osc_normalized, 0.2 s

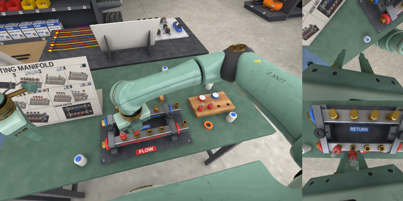R 348 -10 142, 1 0 -100, 25 -97 1, 26. L 372 305 221, 0 0 -100, -82 -58 0, 41. Base. Camera 106 -17 630, 59 -14 -79, -23 -97 0

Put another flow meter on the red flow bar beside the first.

[0.000, 0.002, 0.001, 0.000, 0.001, 0.005, 1.00, 0.000, 0.000, 0.000, 0.000, 0.000, 0.000, 0.25, 0.000, 0.000, 0.000]
